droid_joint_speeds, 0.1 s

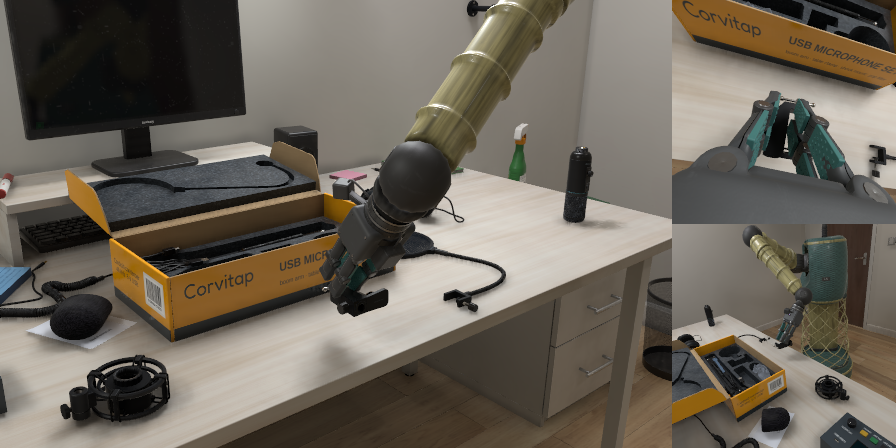R joints 118 26 37 100 72 66 124, 859 -261 106, 42 -47 -77, -75 -66 0, 21. Torso joints 580. Camera 768 669 496, 10 -94 -32, -99 -11 0

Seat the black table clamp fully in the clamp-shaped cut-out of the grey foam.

[0.24, 0.07, 0.04, -0.06, 0.23, 0.09, -0.37, 1.00, -0.001]
